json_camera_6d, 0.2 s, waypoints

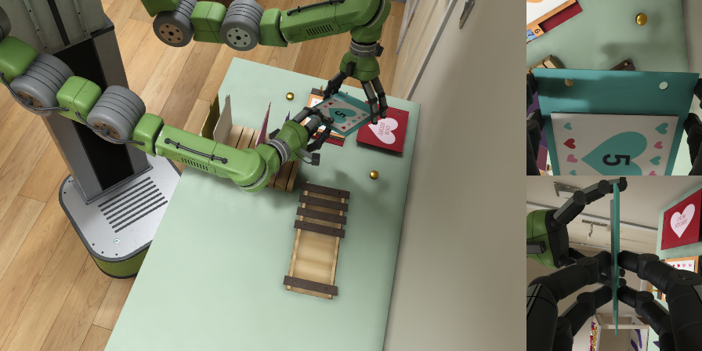R 144 -131 1204, 69 -48 54, 0 75 66, 2, tips 18 -8 146, 18 10 146, -18 10 146, -18 -9 147. L 230 -179 1269, -1 75 66, 73 46 -51, 126, tips 18 76 145, 18 -73 147, -18 -73 146, -18 75 145. Base. Camera 1219, 6 -52 -85
{"right": {"position": [0.144, -0.131, 1.204], "rotation": [0.724, 0.459, -0.515, -0.004, 0.749, 0.663], "gripper": 0.002, "thumb": [0.018, -0.008, 0.146], "index": [0.018, 0.010, 0.146], "middle": [-0.018, 0.010, 0.146], "ring": [-0.018, -0.009, 0.147]}, "left": {"position": [0.230, -0.179, 1.269], "rotation": [0.684, -0.473, 0.556, 0.730, 0.458, -0.508], "gripper": 0.126, "thumb": [0.018, 0.076, 0.145], "index": [0.018, -0.073, 0.147], "middle": [-0.018, -0.073, 0.146], "ring": [-0.018, 0.075, 0.145]}, "base": [0.000, 0.000, 0.000]}

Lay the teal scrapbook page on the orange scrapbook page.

{"right": {"position": [0.142, -0.130, 1.204], "rotation": [0.725, 0.458, -0.514, -0.004, 0.749, 0.663], "gripper": 0.004, "thumb": [0.018, -0.009, 0.146], "index": [0.018, 0.011, 0.146], "middle": [-0.018, 0.010, 0.146], "ring": [-0.018, -0.009, 0.146]}, "left": {"position": [0.233, -0.181, 1.272], "rotation": [0.682, -0.474, 0.557, 0.731, 0.457, -0.507], "gripper": 0.118, "thumb": [0.018, 0.071, 0.147], "index": [0.018, -0.061, 0.150], "middle": [-0.018, -0.056, 0.151], "ring": [-0.018, 0.055, 0.151]}, "base": [0.000, 0.000, 0.000]}
